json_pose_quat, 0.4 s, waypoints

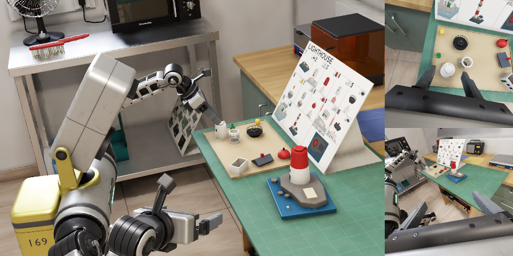R 304 -285 279, 43 80 -42, 89 -46 5, 110. L 406 521 86, 57 6 -82, 11 -99 0, 62. Base. Camera 334 -1180 927, 0 89 -46, 99 -5 -10
{"right": {"position": [0.304, -0.285, 0.279], "rotation": [0.262, -0.712, -0.451, -0.470], "gripper": 0.110}, "left": {"position": [0.406, 0.521, 0.086], "rotation": [0.016, -0.952, -0.052, -0.303], "gripper": 0.062}, "base": [0.000, 0.000, 0.000]}

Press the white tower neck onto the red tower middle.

{"right": {"position": [0.304, -0.285, 0.278]}, "left": {"position": [0.411, 0.522, 0.071], "rotation": [0.016, -0.952, -0.051, -0.302], "gripper": 0.056}}
